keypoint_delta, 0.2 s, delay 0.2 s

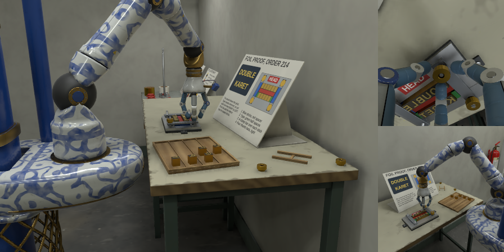R 15 306 1268, 0 100 -1, -88 -1 -48, 33, tips 0 -24 146, 21 12 146, -21 13 147. Base. Camera 359, 0 26 96, 100 2 0

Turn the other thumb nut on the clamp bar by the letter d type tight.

R500501499491499490507499512t500505501i494497500m507495499 B500500500
